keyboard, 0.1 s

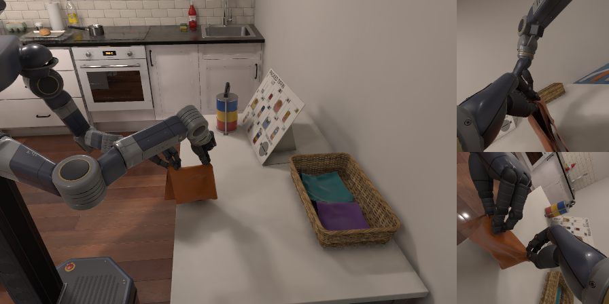R -71 594 837, 29 96 3, -21 4 98, 0, tips 17 45 122, 24 55 125, 6 55 125, -10 43 56, -22 41 51. L -168 597 817, 75 60 -27, -61 79 6, 0, tips 15 -37 125, 24 -49 125, 9 -52 126, -10 -43 56, -22 -42 51. Base. Camera 1604, 0 55 83, 100 0 0

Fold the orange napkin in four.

R> d1 r1 s4 i1 L> d1 r2 s5 i1
